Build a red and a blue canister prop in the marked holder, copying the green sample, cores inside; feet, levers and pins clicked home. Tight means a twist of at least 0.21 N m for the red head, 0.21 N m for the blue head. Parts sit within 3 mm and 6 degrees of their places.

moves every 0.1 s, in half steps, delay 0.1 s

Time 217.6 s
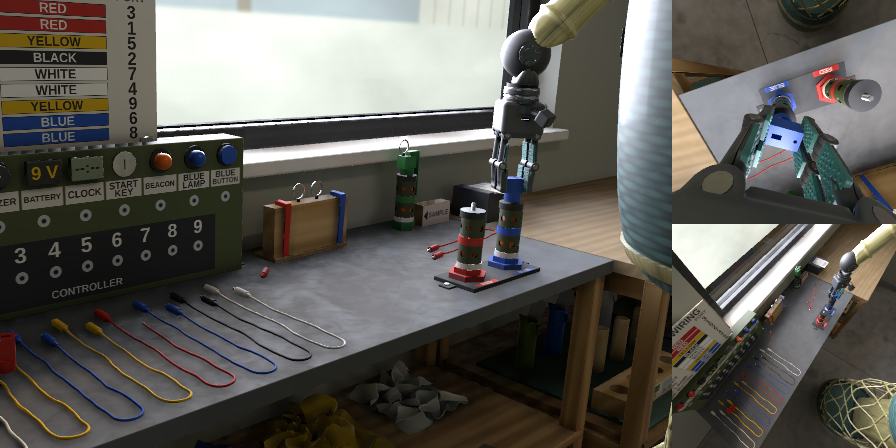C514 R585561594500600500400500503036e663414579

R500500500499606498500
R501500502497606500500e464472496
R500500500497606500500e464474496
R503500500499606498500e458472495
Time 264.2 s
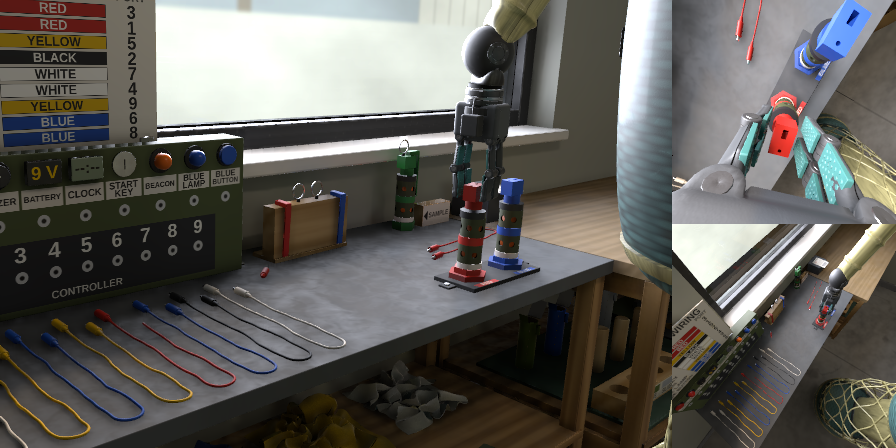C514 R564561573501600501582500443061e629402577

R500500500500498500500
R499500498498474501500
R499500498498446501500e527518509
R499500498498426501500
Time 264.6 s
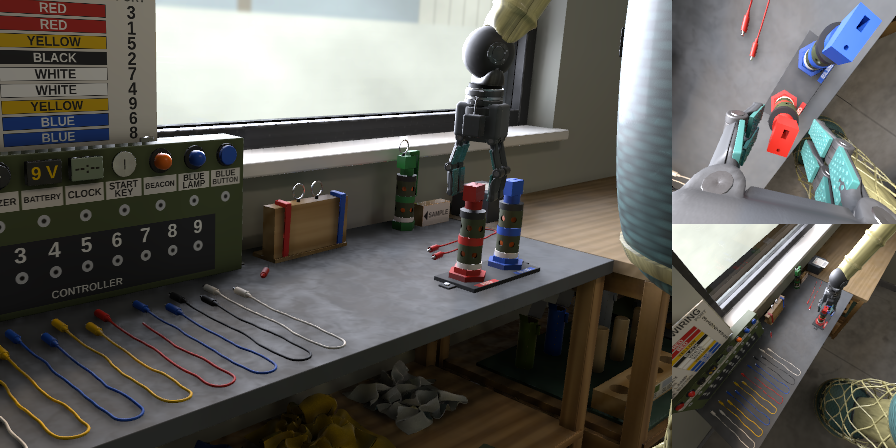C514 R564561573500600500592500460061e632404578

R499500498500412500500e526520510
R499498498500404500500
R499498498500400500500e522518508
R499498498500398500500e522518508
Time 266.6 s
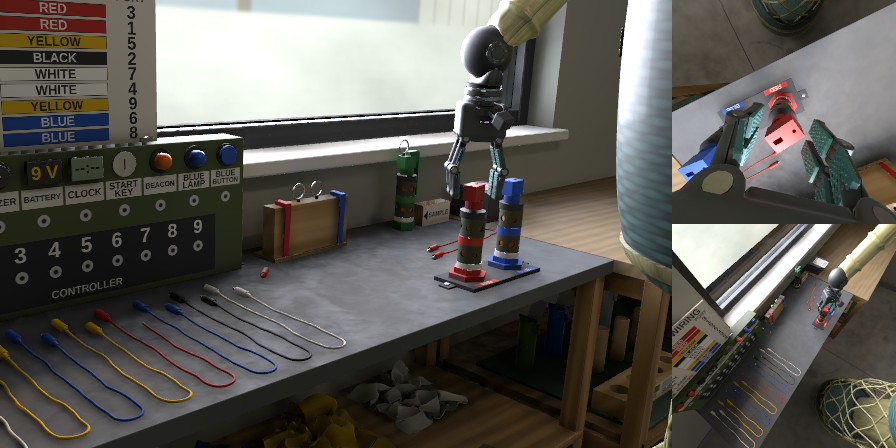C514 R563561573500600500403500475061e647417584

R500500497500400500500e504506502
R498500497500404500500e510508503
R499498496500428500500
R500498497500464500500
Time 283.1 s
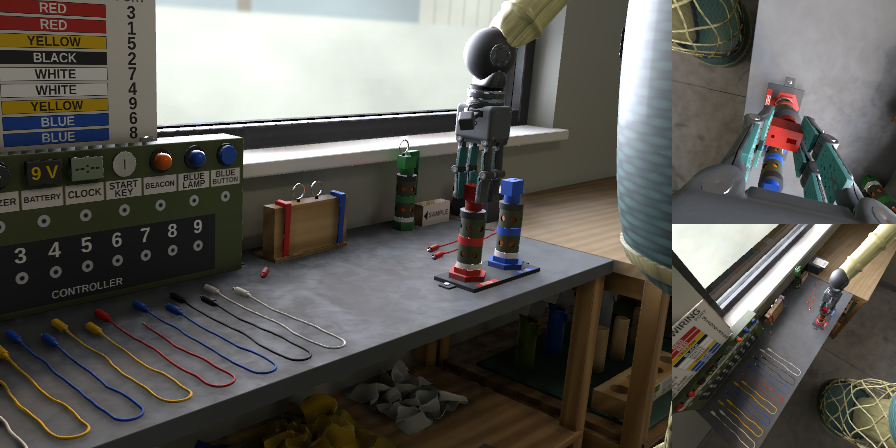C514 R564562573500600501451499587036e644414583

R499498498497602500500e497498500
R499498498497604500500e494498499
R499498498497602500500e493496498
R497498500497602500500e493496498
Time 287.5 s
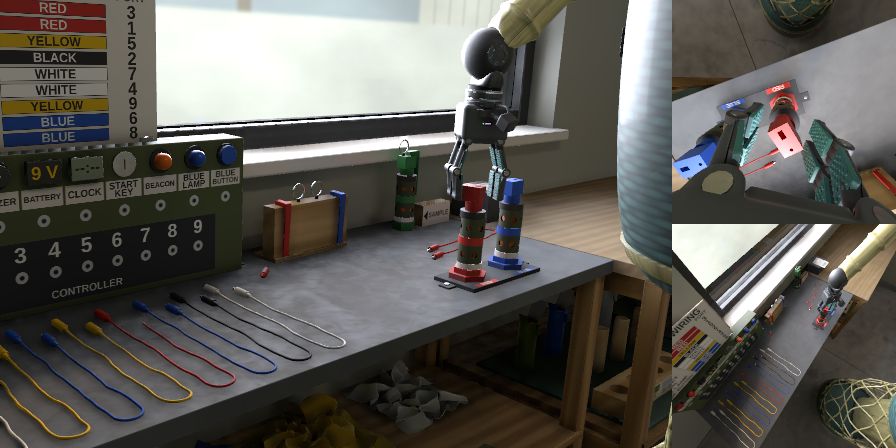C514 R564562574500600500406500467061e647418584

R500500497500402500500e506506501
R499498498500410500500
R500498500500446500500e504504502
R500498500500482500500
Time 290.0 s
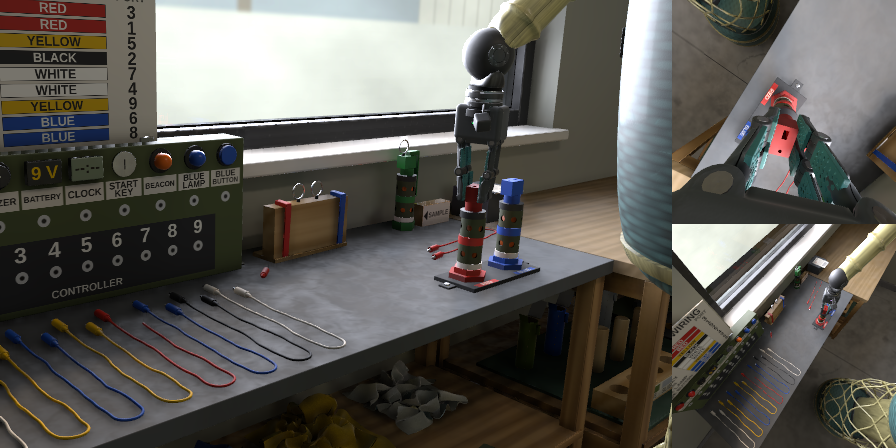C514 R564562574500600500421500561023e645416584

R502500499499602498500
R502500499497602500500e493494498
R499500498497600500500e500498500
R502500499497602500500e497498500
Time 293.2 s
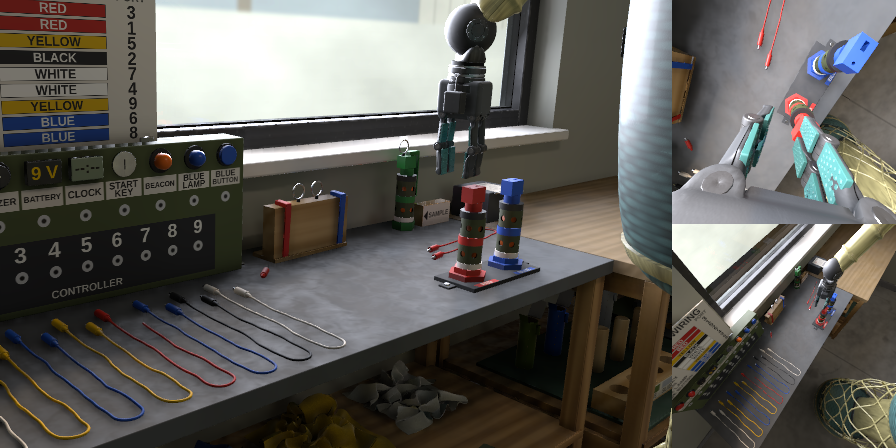C514 R553553582501600501589500454038e634408581

R426510555503436500500e457544523
R422514559504430502500e454548523
R417518563502428503500e450550521
R418518564501428502500e448550518
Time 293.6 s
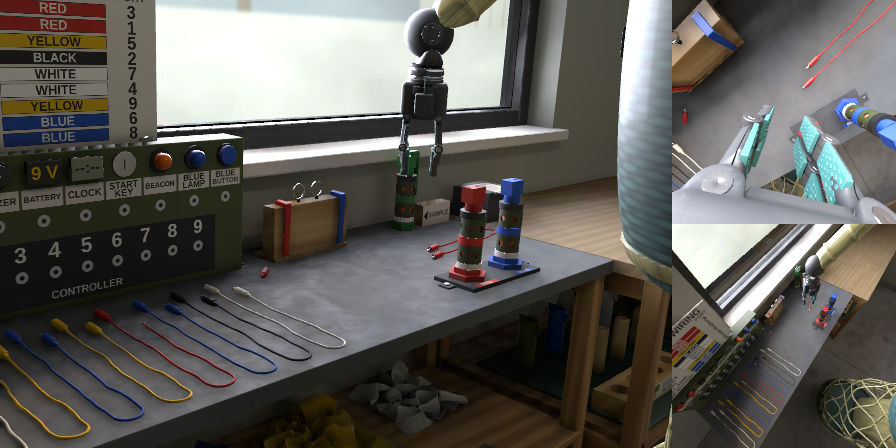C514 R536556594500600502600500503038e624419585

R420518563504428502500e450552517
R421516562505430503500e451552515
R428514554502436503500e456548512
R438514544502446503500e461542508
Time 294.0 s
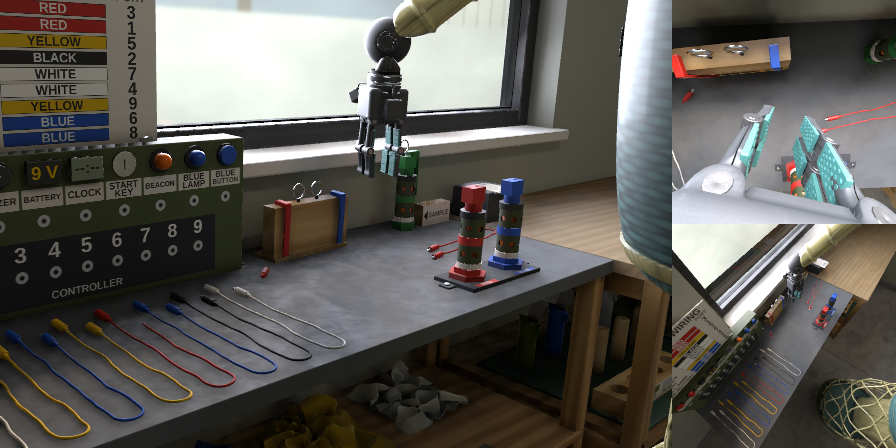C514 R519560608499600502584500554038e612430589

R458514530504462502500e471532505
R475512520504476502500
R489506509502488503500
hold
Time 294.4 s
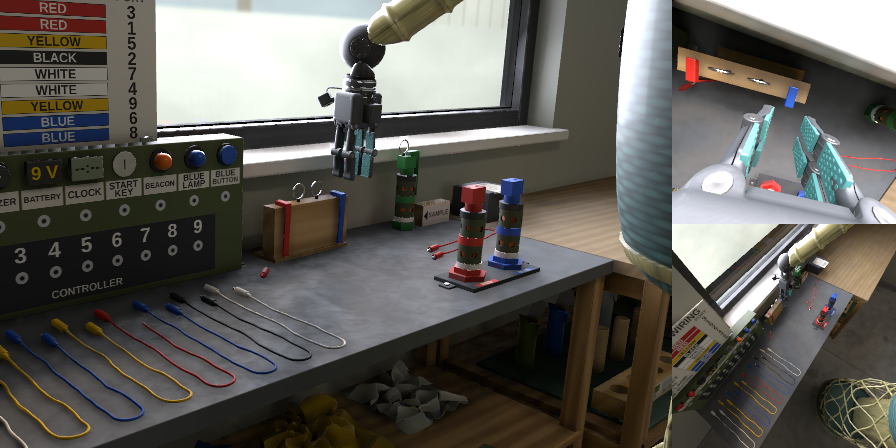C514 R510563614497600503568500573038e608435589

hold
hold
R499500498
hold
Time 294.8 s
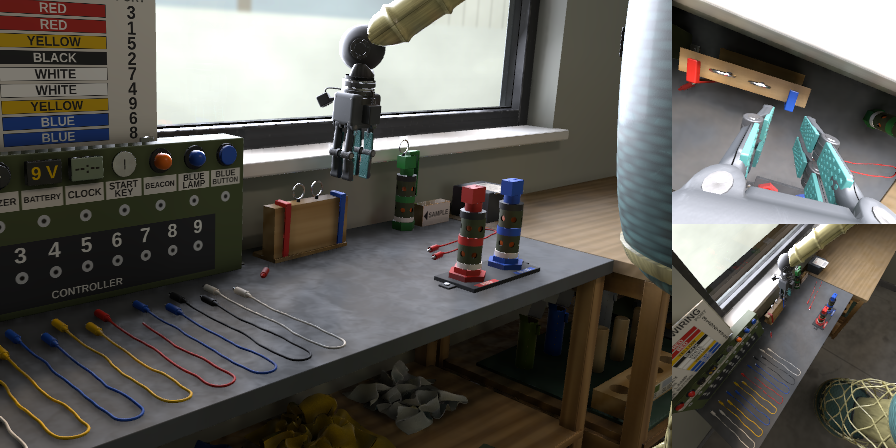C514 R510563614496600503568500574038e608435589

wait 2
R491510507500500500486
R484524518
R477534523
R478536524
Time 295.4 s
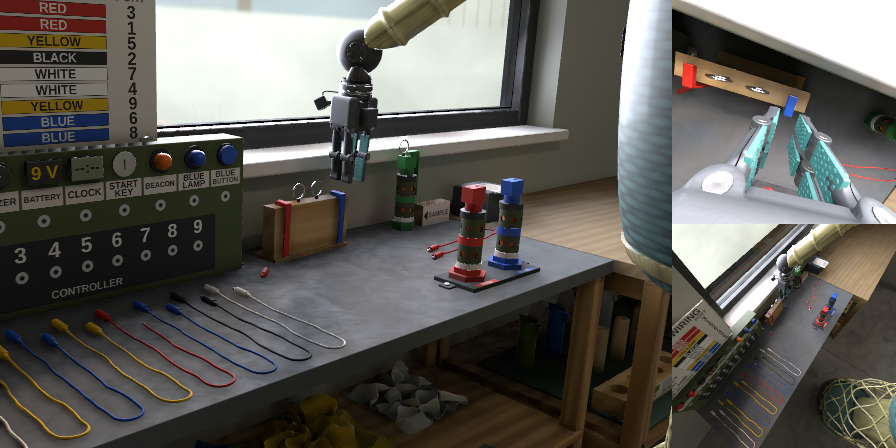C514 R508566617496600503568500574024e603439589

R487532515
R494524505
R497514500
R500508500
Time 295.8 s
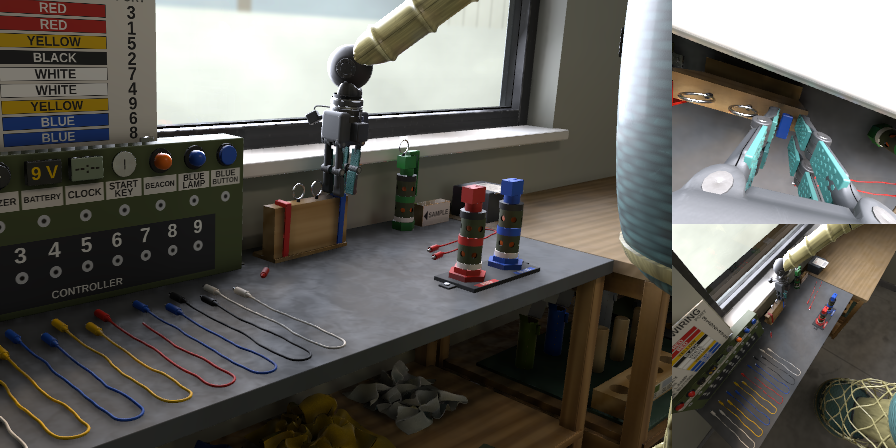C514 R505573620496600503568500574024e599443589

hold
hold
hold
R500498497500500500476
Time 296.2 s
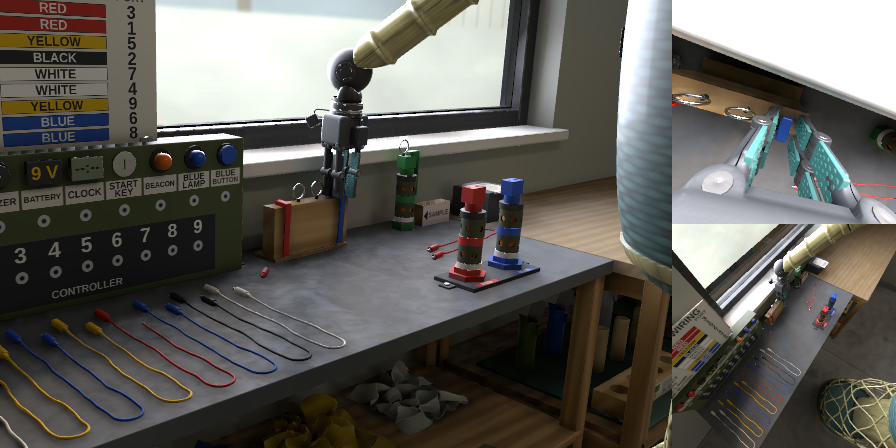C514 R505574620496600503568500574024e599443589

hold
R499500498
hold
R499494498
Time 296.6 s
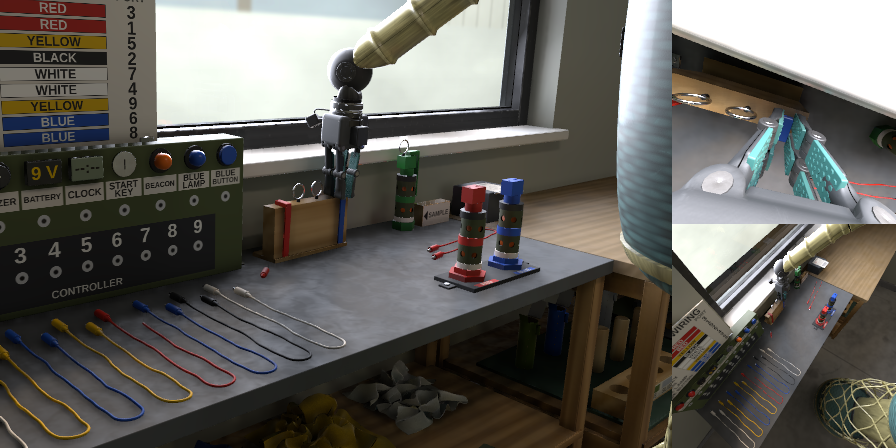C514 R505574620496600503568500574013e599443589

R499484498e508496501
R500474497e513488500
R502470499e510486500
R500460497e512480499
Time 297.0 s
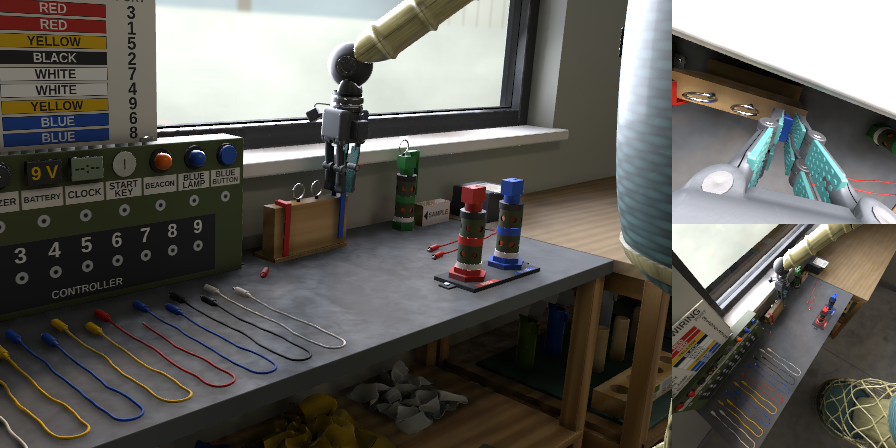C514 R505569620496600503568500574013e601441589

R500448497e516474498
R499432498e519466495
R499418498e523462494
R506420498499496498500e529464495
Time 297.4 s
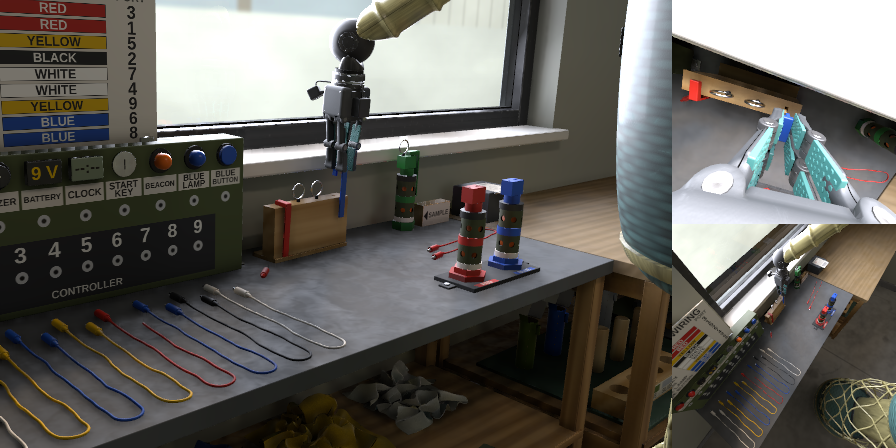C514 R505555619496600503568500574013e606434589

R516438498499488498500e532474498
R538466496499472498500e548488503
R566488497499450498500e576504509
R589500497499432498500e595514512
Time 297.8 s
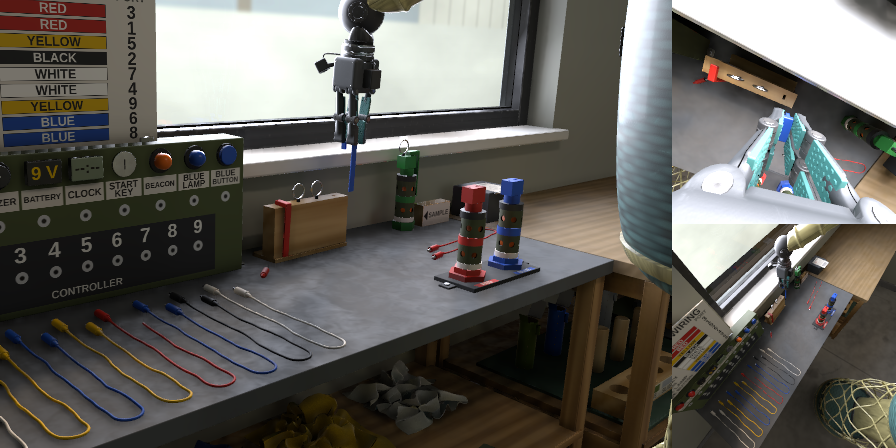C514 R513546619496600502550500587013e618431589

R598502495500426497500e603516508
R599502494499424496500e603522505
R598502492499424496500e602526501
R598502492499426496500e602528497
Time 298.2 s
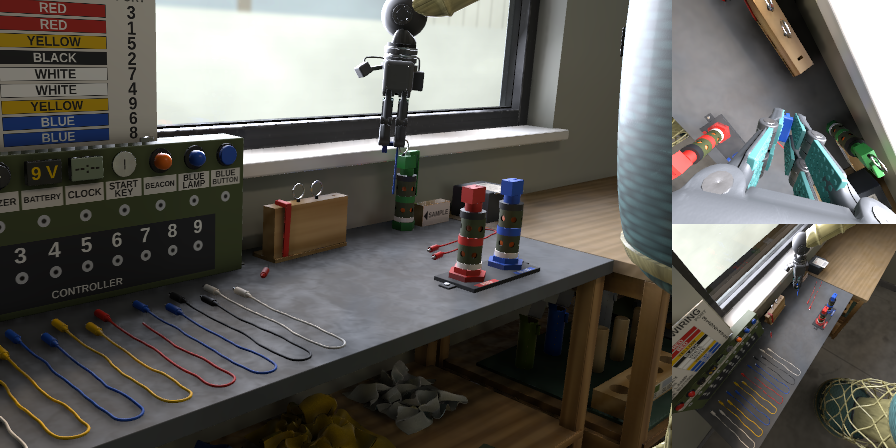C514 R535547619497600500495500600013e641435591

R599502494500426497500e605530491
R599502494500424497500e604534487
R599504494502424496500e602542484
R589502494502442496500e595548482
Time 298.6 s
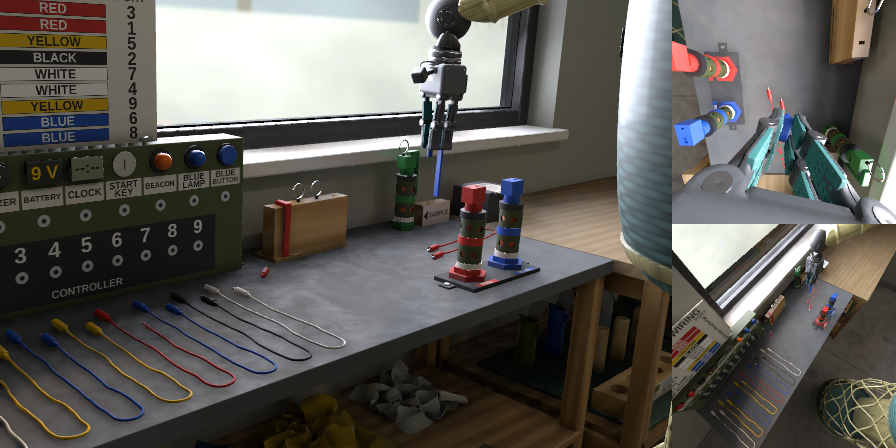C514 R557547618499600500441499581013e665443588

R579502494500470497500
R563502496499490498500
R543502497499498498500
R524500499
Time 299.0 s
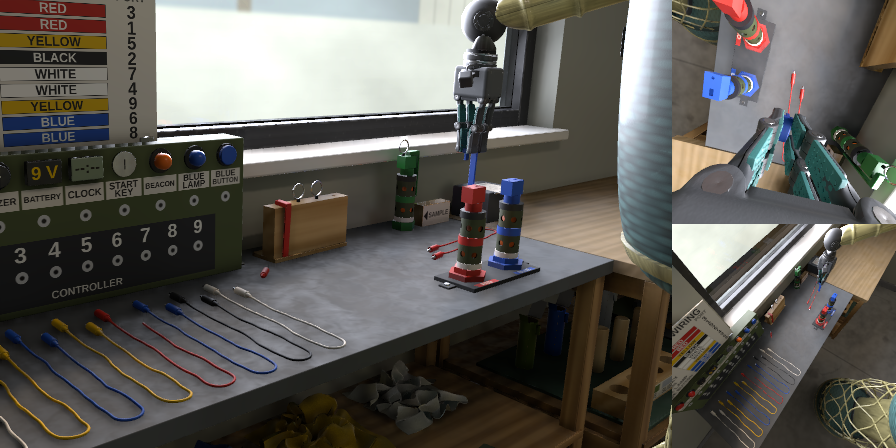C514 R571548618499600500430500572013e681453584

hold
hold
hold
R499498496
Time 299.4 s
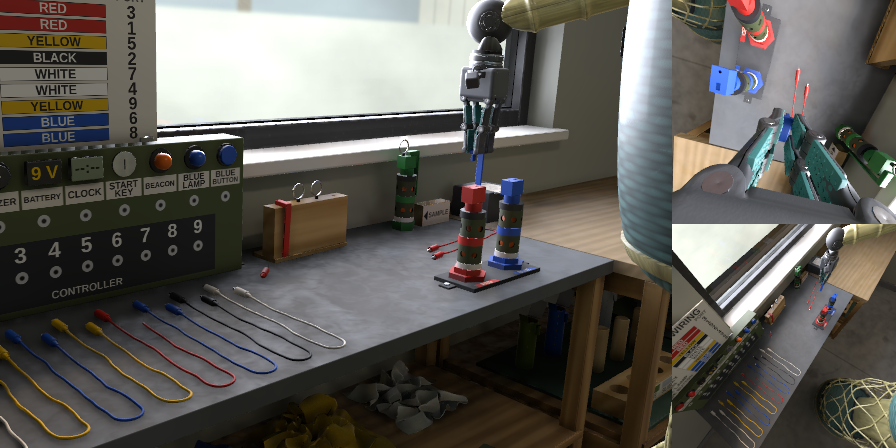C514 R572548618500600500431500572013e682454584

hold
hold
hold
hold
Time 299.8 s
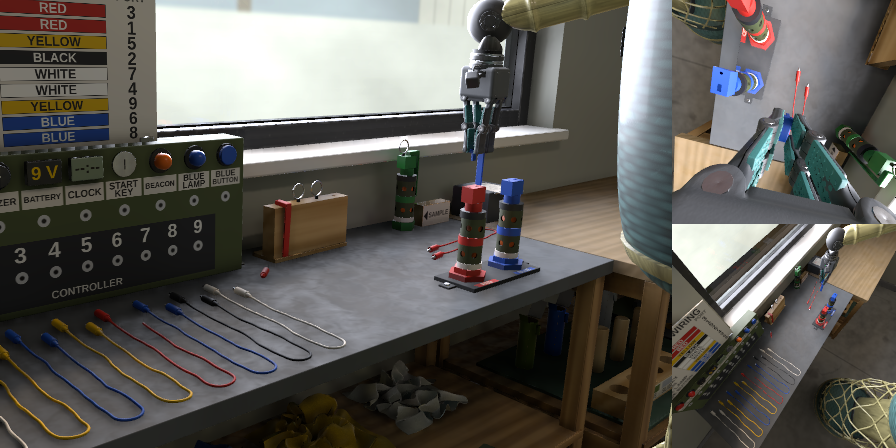C514 R572548617500600500431500572013e682454584

hold
hold
hold
R509500483
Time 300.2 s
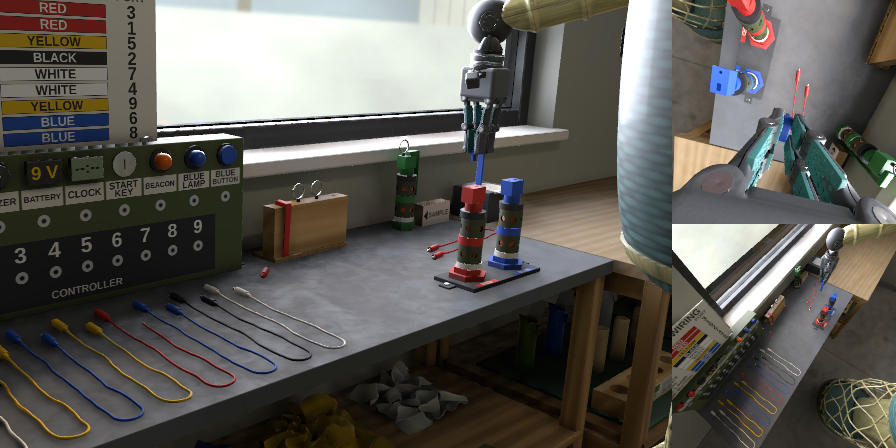C514 R573548618500600500431500572013e682454584

R523500464
R541500448499500498500
R552500437
R550504438497500500500
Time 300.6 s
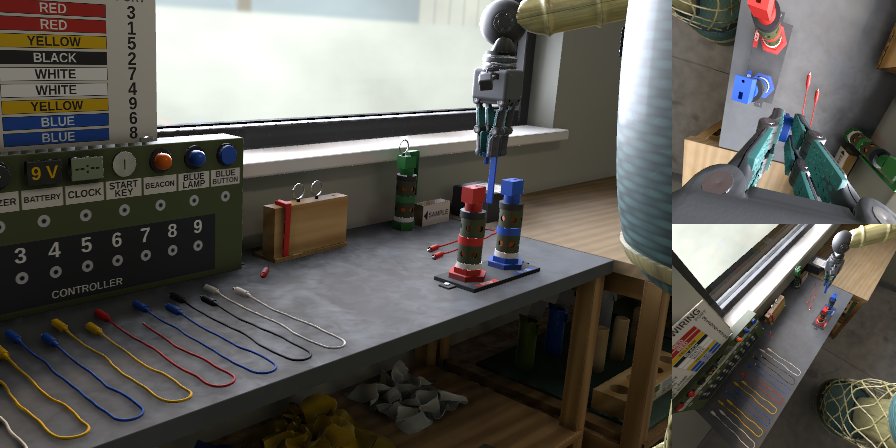C514 R581548608500600500431500572013e695468578

R542506447
R531508458
R521512468
R512512480
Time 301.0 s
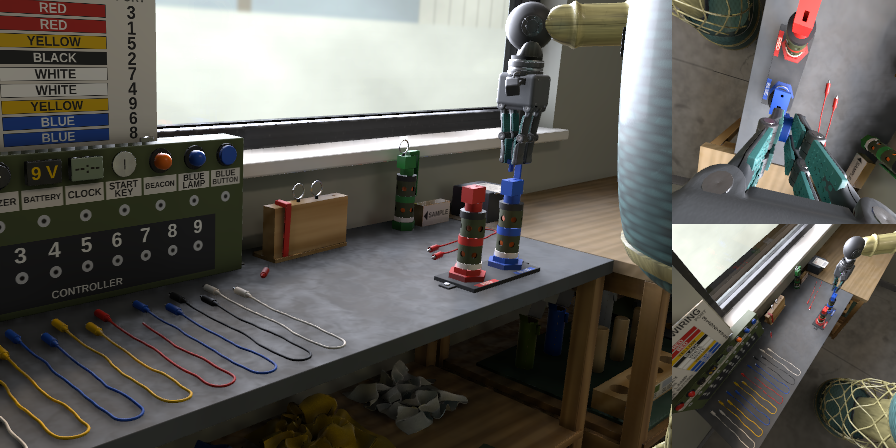C514 R588550599500600499431501572013e705484571

R504512489
R499510496
R498510497
R499506498
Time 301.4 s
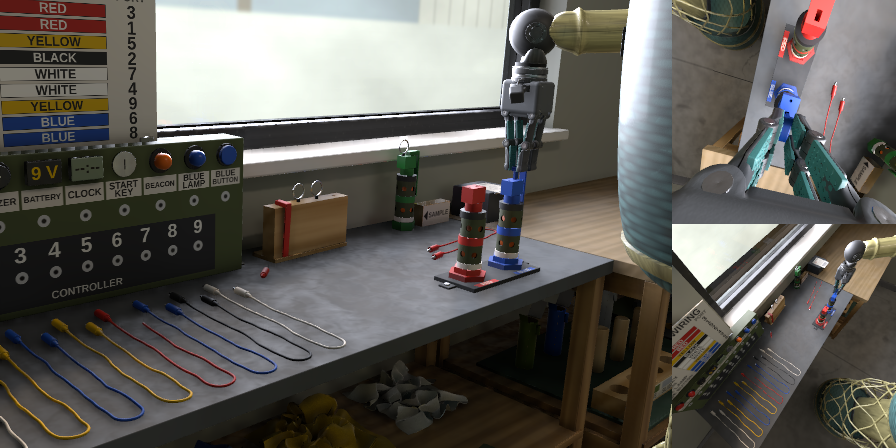C514 R589553598501600499431501572013e705484571

hold
hold
hold
hold
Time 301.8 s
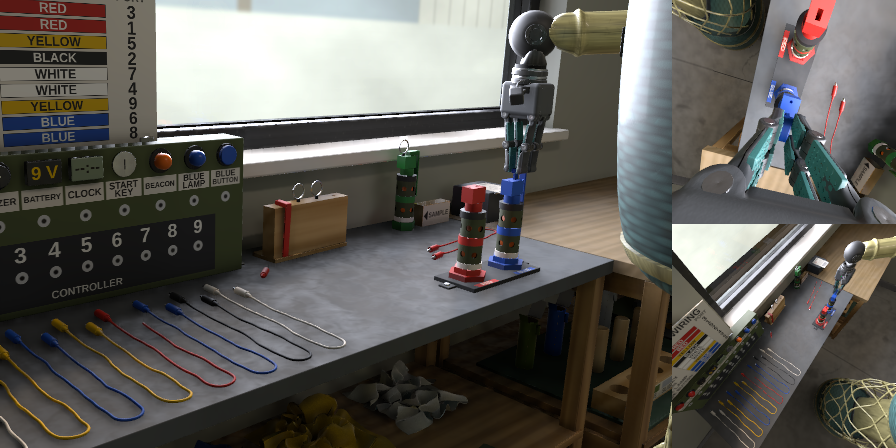C514 R589553598500600498431501572013e705484571

R499504498
R499508498
R500510500
R500508500
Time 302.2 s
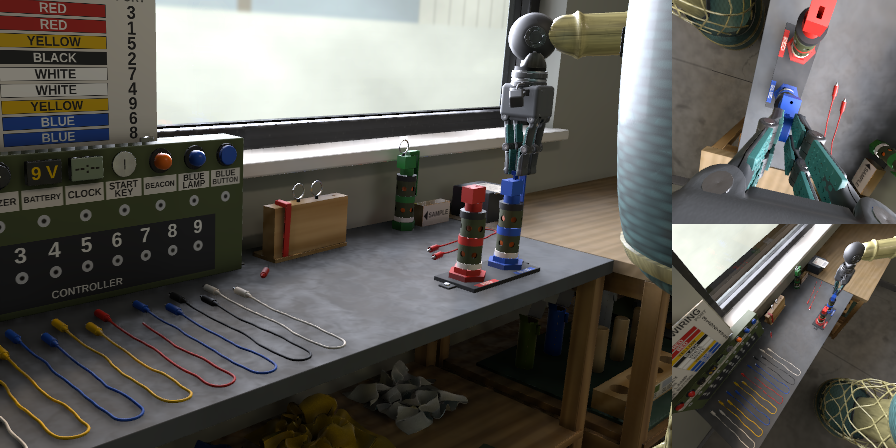C514 R589554598501600498431502572013e705484571

R499510498
R499510498
R500510500
R500514500
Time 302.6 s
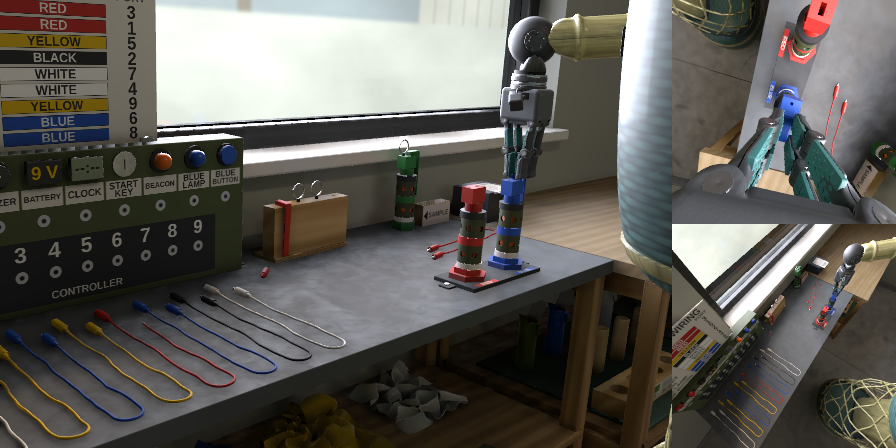C514 R589556598500600499431501572013e705484571

R500518500
R500522500
hold
hold
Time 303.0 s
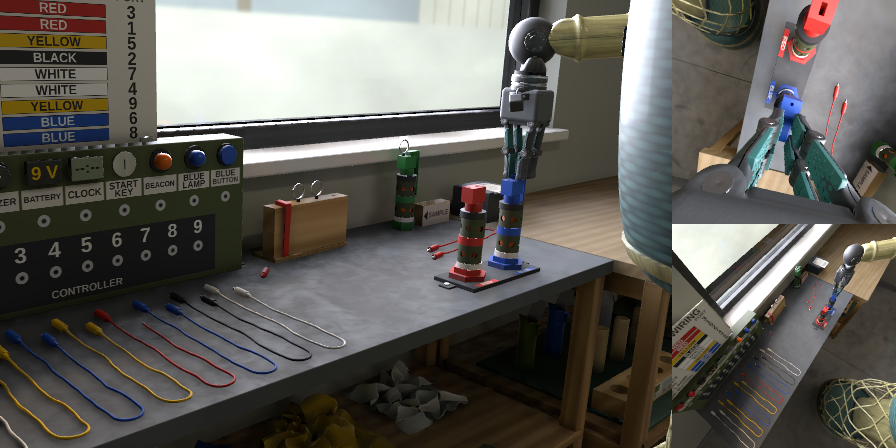C514 R589556598500600499431501572013e705483571

hold
R500512500
R500504500
R500498500
R499494498
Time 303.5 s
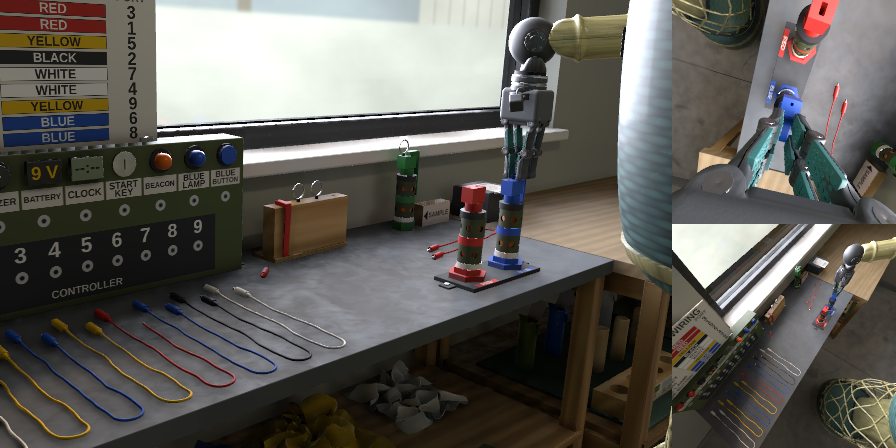C514 R589556598500600499431501572013e705484571

R499492498
hold
hold
R500498497
R500498497500500500500
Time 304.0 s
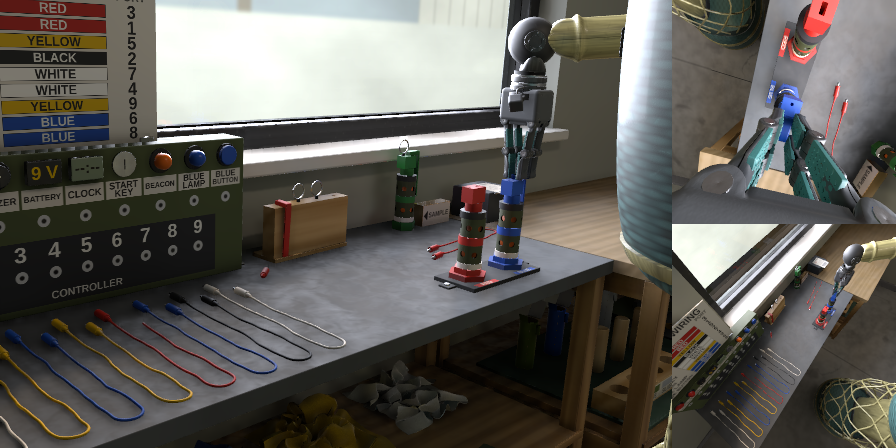C514 R589556598501600499431501572013e705484571

hold
hold
hold
R499498498
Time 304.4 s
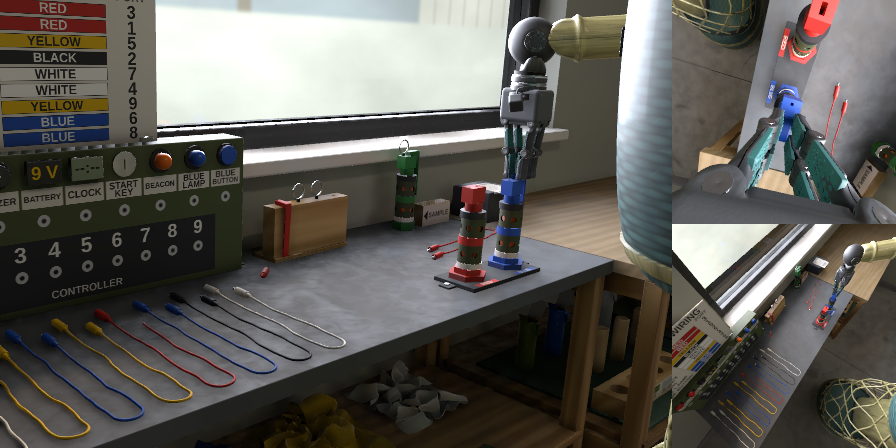C514 R589556598501600499431501572013e705484571

hold
hold
R500498497500500500523
hold
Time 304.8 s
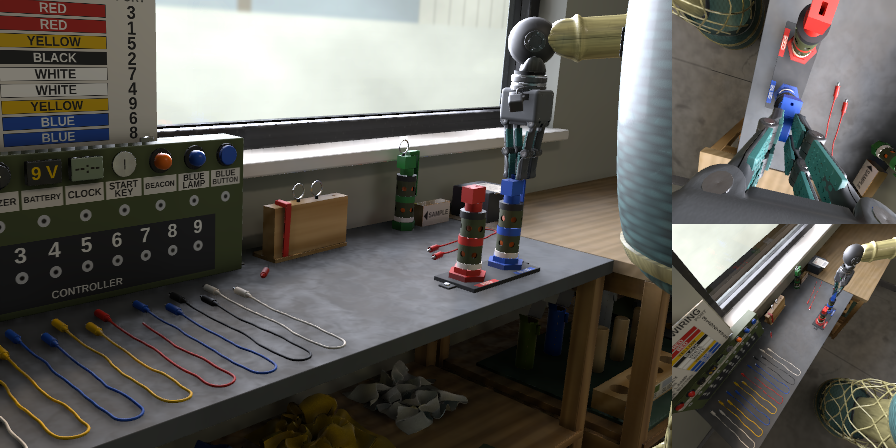C514 R589556598501600499431501572014e705484571

hold
hold
R497496500
R489480499500504500500
